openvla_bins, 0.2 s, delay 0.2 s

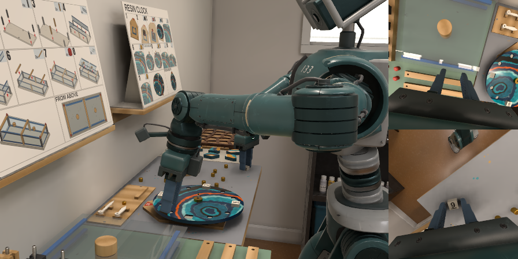R 190 132 1521, -2 97 23, -58 17 -79, 35. L -51 152 858, -22 94 27, 25 -21 94, 35. Base. Camera 482, 2 -97 -22

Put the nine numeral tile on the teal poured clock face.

128 128 128 128 128 128 21 128 128 128 128 128 128 82 128 128 128
